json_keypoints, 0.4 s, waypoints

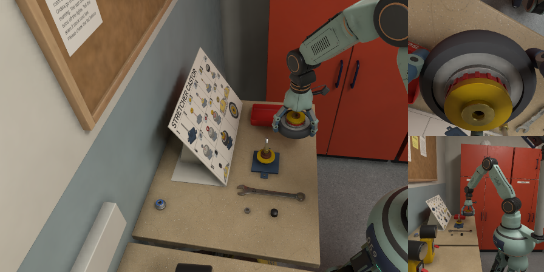R 188 -424 102, 1 0 -100, 41 91 0, 116, tips 0 -64 147, 57 34 147, -58 35 147. Base. Camera 522 332 886, -2 -70 -71, -98 14 -11
{"arm": {"points": [186.9, -423.4, 222.0, 159.7, -485.5, 101.8, 215.7, -361.6, 102.1], "thumb": [0.0, -63.9, 146.8], "index": [57.2, 33.9, 147.0], "middle": [-57.6, 35.2, 146.9]}, "base": [0.0, 0.0, 0.000]}

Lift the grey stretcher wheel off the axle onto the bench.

{"arm": {"points": [176.5, -427.4, 147.9, 137.5, -474.4, 28.1, 216.4, -382.4, 27.7], "thumb": [0.0, -16.2, 138.2], "index": [-3.4, -2.2, 128.1], "middle": [3.4, -1.8, 127.9]}, "base": [-0.1, -0.1, 0.000]}
